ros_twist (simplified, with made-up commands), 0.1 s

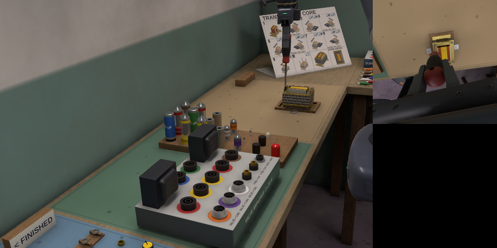R 449 -412 1039, -2 0 -100, 14 -99 0, 31. Base. Camera 98 1006 1329, 44 -82 -37, -89 -45 -7

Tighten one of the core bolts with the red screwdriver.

twist: {linear: {x: -0.002, y: 0.007, z: 0.001}, angular: {x: -0.03, y: 0.00, z: 2.21}}
gripper: {position: 0.021}
cmd_vel: {linear: {x: 0.000, y: 0.000}, angular: {z: 0.00}}
